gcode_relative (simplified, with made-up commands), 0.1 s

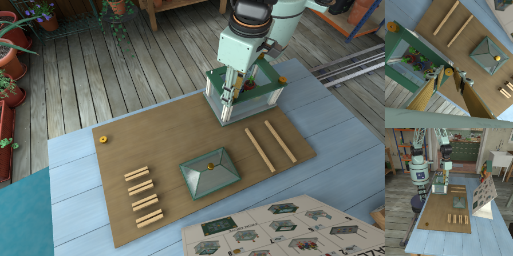R 704 209 177, 0 0 -100, 99 11 0, 34. Base. Camera 1099 393 680, -37 -34 -86, -66 75 -1

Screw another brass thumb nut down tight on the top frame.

G91 G1 X0.0 Y0.0 Z0.0 A0.0 B0.0 C8.7 S34.3
